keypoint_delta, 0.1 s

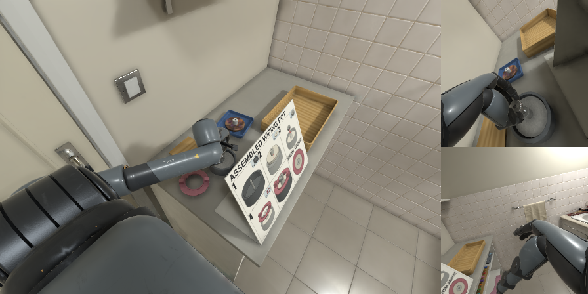R 499 316 86, -24 61 76, 89 -18 42, 96, tips 17 -13 122, 29 106 123, 6 107 125, -18 107 121. L 5 598 500, 1 100 1, -29 1 -96, 25, tips 17 -25 124, 25 -66 125, 6 -67 125, -13 -42 57. Base. Head 38 49. Camera 696, 0 76 65, 100 0 0

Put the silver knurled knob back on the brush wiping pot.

R500500500 L500502498505500514497500484t501494499i500505499m500503499r500500501 B500500500
